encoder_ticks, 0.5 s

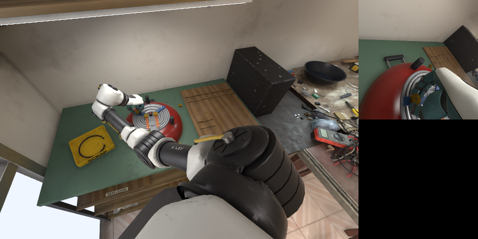R joints 41 1 54 -36 -94 87, 564 -343 129, -1 0 -100, -1 -100 0, 16, tips 15 31 124, 24 62 125, 6 62 125, -10 42 56, -22 41 51. Torso joints 455. Base. Head -51 51. Camera 40 -62 732, 40 -49 -78, -78 -63 0
2512,2056,2657,1633,980,3043,16,15,31,124,24,62,125,6,62,125,-10,42,56,-22,41,51,455,0,0,2048,1468,2627

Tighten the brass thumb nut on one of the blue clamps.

2610,2055,2485,1653,913,3265,1,17,44,120,23,55,124,6,56,123,-10,42,56,-21,41,51,455,0,0,2048,1468,2627
